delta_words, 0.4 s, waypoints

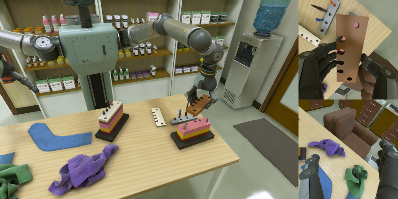R -477 318 483, 61 50 -62, -50 -36 -78, 126, tips 0 -75 145, 23 74 147, 0 74 147, -23 74 147. L 240 451 604, 1 100 2, 73 1 -68, 47, tips 0 33 144, 23 -31 146, 0 -31 146, -23 -31 146. Base. Camera 1481, 1 58 81, 100 -1 0

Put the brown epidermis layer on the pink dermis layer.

R right 0 L left 3 down 66 near 3 cw 23 close 15t500484496i500510498m500510498r500510498 B500500500
